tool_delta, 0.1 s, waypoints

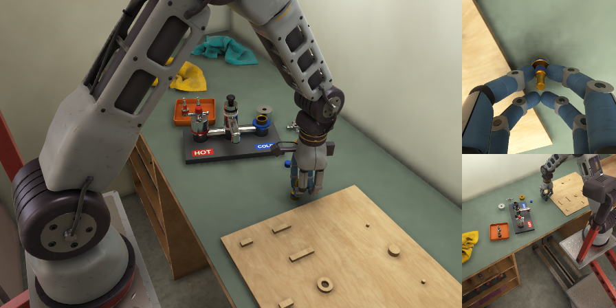R 175 655 666, -1 100 -1, -9 0 100, 11, tips 18 -11 147, 18 16 146, -18 9 146, -18 -6 147. Base. Camera 690, 0 64 77, 100 1 0

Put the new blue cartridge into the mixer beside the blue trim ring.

R500500499t500500500i500500500m500496500r500502500 B500500500
